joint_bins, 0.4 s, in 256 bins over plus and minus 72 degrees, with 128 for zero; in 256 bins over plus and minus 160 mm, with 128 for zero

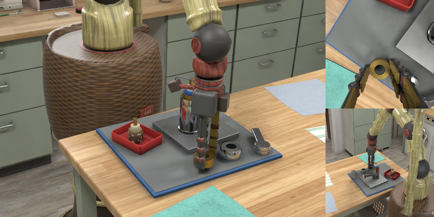R joints 20 22 32 90 0 35 -41, 568 -198 48, 0 0 -100, -36 93 -1, 47. Torso joints 255. Camera 1138 -1024 674, -58 68 -45, 76 65 2

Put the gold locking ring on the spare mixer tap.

128 115 122 133 128 143 72 73 128
